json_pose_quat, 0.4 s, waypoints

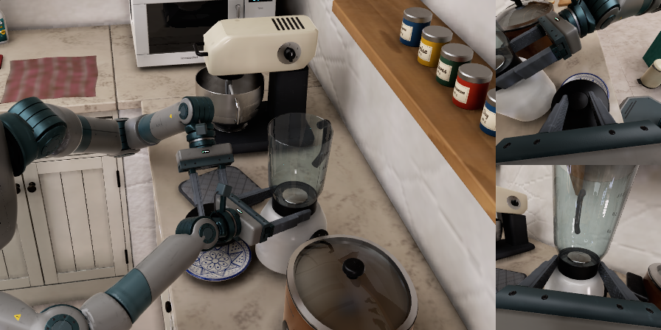R 561 519 165, 29 94 -16, 96 -29 0, 98. L 404 452 97, 54 -46 -70, -64 -76 0, 51. Camera 1136 -561 1129, -44 69 -58, 83 55 2
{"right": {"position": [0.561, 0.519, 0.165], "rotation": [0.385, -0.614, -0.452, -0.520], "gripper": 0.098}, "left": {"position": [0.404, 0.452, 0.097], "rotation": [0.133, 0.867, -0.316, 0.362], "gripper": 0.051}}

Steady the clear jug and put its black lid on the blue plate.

{"right": {"position": [0.561, 0.519, 0.162], "rotation": [0.383, -0.615, -0.455, -0.517], "gripper": 0.093}, "left": {"position": [0.434, 0.411, 0.063], "rotation": [0.133, 0.865, -0.316, 0.368], "gripper": 0.041}}
